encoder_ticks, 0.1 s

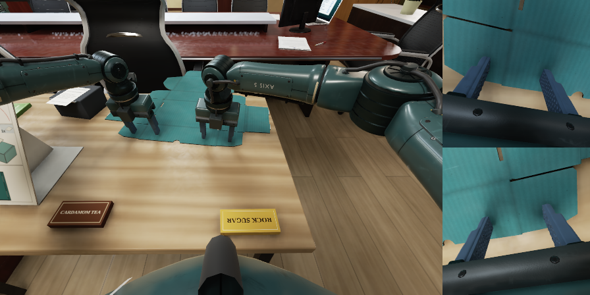R joints 93 7 -98 69 -92 78 -110, 554 12 19, 16 4 -99, -13 -99 -6, 69. L joints 99 38 -109 75 100 -71 27, 585 241 18, 14 -7 -99, -14 -99 5, 69. Torso joints 265. Base. Head 0 44. Camera 110 0 397, 72 0 -69, 0 -100 0
3103,2130,937,2829,1003,2933,794,69,3177,2484,810,2898,3182,1244,2351,69,265,0,0,2048,2047,2548

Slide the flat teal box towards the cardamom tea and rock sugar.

3107,2202,930,2967,997,2930,843,70,3203,2527,786,3039,3157,1263,2472,69,264,0,0,2048,2048,2548
